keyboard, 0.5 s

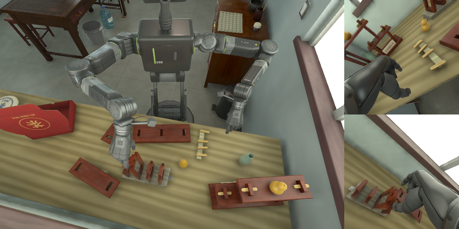R -171 657 195, 0 100 0, -20 0 -98, 38, tips 15 11 125, 15 83 125, 6 44 74, -10 40 66, -22 39 60. L 306 839 419, 0 100 0, 22 0 97, 36, tips 15 -12 125, 15 -82 125, 6 -44 74, -10 -40 66, -22 -39 60. Base. Camera 947, -1 86 51, 100 1 0

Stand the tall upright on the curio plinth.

R> f3 s1 L> d2 f25 w5
